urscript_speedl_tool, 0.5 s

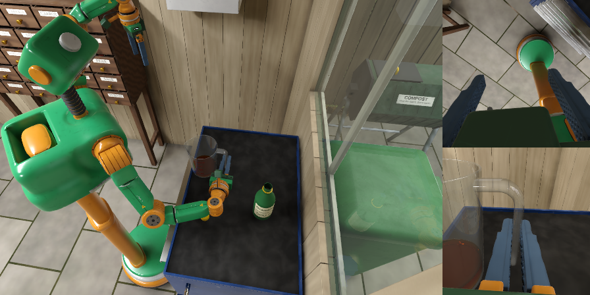R 9 872 621, 18 15 97, 98 4 -19, 9. L -315 588 898, 0 100 0, 59 0 -81, 80. Camera 976, -1 79 61, 100 1 0

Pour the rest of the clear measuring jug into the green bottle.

speedl(in_tool([0.004, 0.001, -0.001, 0.00, 0.01, 0.01]), a=5) # right
rq_move(255) # right
speedl(in_tool([0.001, 0.000, 0.000, 0.00, 0.00, 0.00]), a=5) # left
rq_move(0) # left
